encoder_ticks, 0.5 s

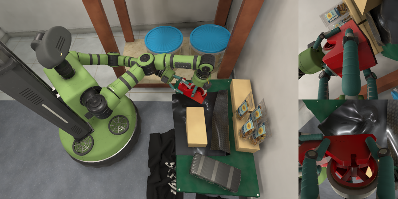R joints 94 -9 84 67 -89 -103 77, 537 -394 170, -2 10 -100, 70 -71 -8, 78. L joints 60 -11 -71 64 77 -20 -115, 510 -335 169, 24 -95 -20, -5 19 -98, 66. Torso joints 128. Camera 61 -689 984, 25 46 -85, 75 -65 -12
3121,1948,3006,2808,1033,879,2928,78,2729,1926,1245,2779,2924,1817,737,66,128

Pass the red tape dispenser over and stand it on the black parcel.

3121,1945,3005,2812,1032,880,2928,56,2726,1926,1245,2781,2925,1823,733,102,128
